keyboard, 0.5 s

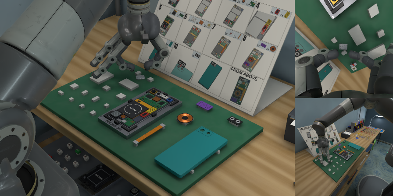R -36 653 1133, -2 100 -1, -99 -2 -14, 24, tips 0 -25 158, 30 122 159, 0 22 160, -30 124 157. Base. Camera 692, -1 55 83, 100 2 0

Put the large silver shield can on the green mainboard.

> f19 x1 index 0 1 -1
